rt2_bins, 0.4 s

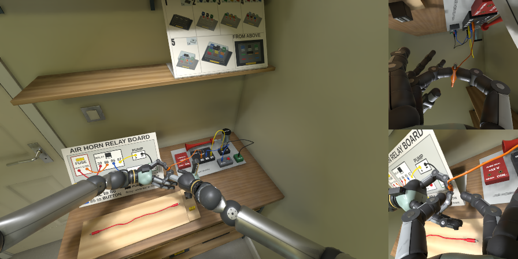R 570 -11 185, 80 45 -40, 25 -85 -46, 24, tips 0 -22 145, 23 103 129, 0 20 146, -23 103 129. L 609 23 151, 24 -93 -28, 96 17 23, 4, tips 0 13 129, 23 -78 145, 0 -8 131, -23 -78 145. Base. Camera 138 -15 791, 75 -14 -64, -18 -98 0

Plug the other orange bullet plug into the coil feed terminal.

0 137 135 124 128 128 129 206 128 128 128 128 128 128 128 128 128 128 128 128 128 128 128 128 128 128 255 128 128 128 128 128 128 128 128 128 128 128 128 128 128 128
